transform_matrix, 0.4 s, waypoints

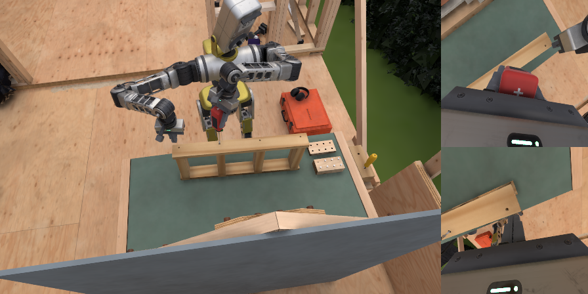R 357 -333 300, 0 0 -100, -34 -94 0, 0. L 411 -149 426, 22 -34 -91, -85 -53 0, 42. Base. Camera 1061 -282 1317, -51 11 -85, 27 96 -4
right matrix: 0.941 -0.339 0.002 0.357 -0.339 -0.941 -0.002 -0.333 0.003 0.002 -1.000 0.300; gripper: 0.000
left matrix: 0.488 -0.846 0.216 0.411 -0.774 -0.533 -0.341 -0.149 0.404 -0.001 -0.915 0.426; gripper: 0.042
base: 0.000 0.000 0.000

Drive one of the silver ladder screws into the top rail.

right matrix: 0.941 -0.339 -0.001 0.360 -0.339 -0.941 -0.001 -0.334 0.000 0.002 -1.000 0.299; gripper: 0.005
left matrix: 0.488 -0.851 0.196 0.413 -0.787 -0.526 -0.323 -0.152 0.377 0.004 -0.926 0.404; gripper: 0.020
